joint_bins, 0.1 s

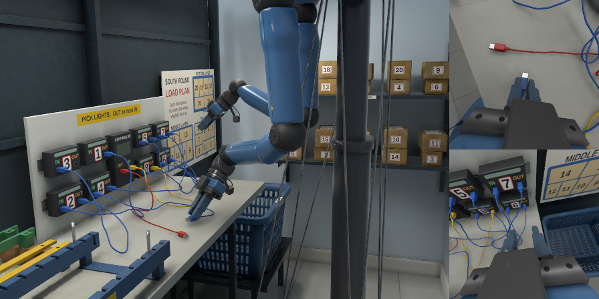R joints 18 -9 124 13 -72 -17, 505 -304 248, 70 0 -71, -1 -100 0, 34. L joints -40 -15 92 -41 -83 102, 351 177 34, 38 53 -76, 82 -58 0, 15. Torso joints 826. Base. Camera -189 1410 495, 33 -93 -19, -94 -33 -3

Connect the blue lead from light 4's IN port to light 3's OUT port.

128 128 128 128 128 128 92 134 124 144 128 128 109 0 128 128 128 128
